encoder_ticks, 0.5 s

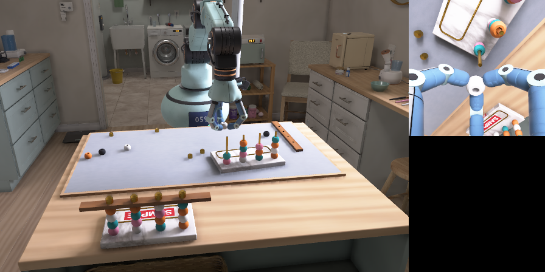R joints 10 52 48 0 76 -6, 659 -113 142, 0 -1 -100, 100 -6 0, 19, tips 0 -19 132, 15 8 132, -15 8 132. Torso joints 317. Base. Camera 1562 -448 516, -88 27 -38, 30 95 -1
2157,2638,2595,2051,2908,1978,19,0,-19,132,15,8,132,-15,8,132,317,0,0,2048

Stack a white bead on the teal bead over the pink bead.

2149,2646,2587,2053,2908,1985,4,0,-18,131,13,7,131,-12,6,130,317,0,0,2048
